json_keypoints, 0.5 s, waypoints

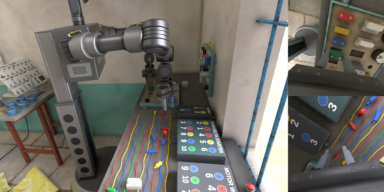R 487 -253 83, 5 -6 -100, -86 -51 -1, 40. L 439 126 63, -1 1 -100, 97 -26 -1, 41. Base. Camera 313 -1071 555, 5 90 -43, 99 -10 -8
{"right": {"points": [481.6, -245.6, 203.1, 513.0, -237.4, 83.7, 461.1, -268.2, 83.2]}, "left": {"points": [439.9, 125.5, 182.8, 468.3, 118.3, 62.5, 409.8, 134.0, 63.0]}, "base": [0.0, 0.0, 0.000]}

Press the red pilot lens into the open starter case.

{"right": {"points": [445.2, -381.5, 188.0, 472.1, -367.4, 68.1, 419.1, -396.2, 68.0]}, "left": {"points": [439.1, 126.3, 172.8, 463.0, 119.6, 52.9, 415.2, 132.7, 52.8]}, "base": [0.1, 0.0, 0.000]}
